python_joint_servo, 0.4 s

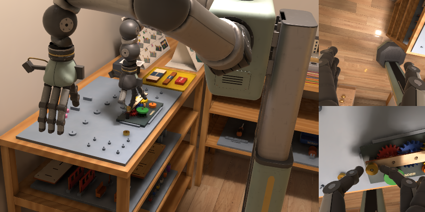R joints 102 37 -126 117 -60 -4 -89, 441 -191 80, 0 0 -100, -27 -96 0, 31, tips 0 -26 145, 23 102 129, 0 23 147, -23 99 132. L joints 151 59 -142 114 -82 26 -137, 447 392 326, 0 0 -100, 0 -100 0, 126, tips 0 76 145, 23 -74 147, 0 -74 147, -23 -74 147. Torso joints 796. Base. Camera 48 1259 806, 16 -89 -43, -98 -21 6
right.servo_j([1.774, 0.647, -2.193, 2.036, -1.047, -0.073, -1.552])
right.gripper.move(0.031)
right.move_thumb(0.000, -0.026, 0.145)
right.move_index(0.023, 0.102, 0.129)
right.move_middle(0.000, 0.023, 0.147)
right.move_ring(-0.023, 0.099, 0.132)
left.servo_j([2.634, 1.030, -2.486, 1.990, -1.439, 0.454, -2.389])
left.gripper.move(0.126)
left.move_thumb(0.000, 0.076, 0.145)
left.move_index(0.023, -0.074, 0.147)
left.move_middle(0.000, -0.074, 0.147)
left.move_ring(-0.023, -0.074, 0.147)
torso.move(0.796)
base.move(0.000, 0.000, 0.000)

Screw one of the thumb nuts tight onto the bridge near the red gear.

right.servo_j([1.768, 0.649, -2.183, 2.030, -1.058, -0.069, -2.493])
right.move_thumb(0.000, -0.026, 0.146)
right.move_ring(-0.023, 0.103, 0.128)
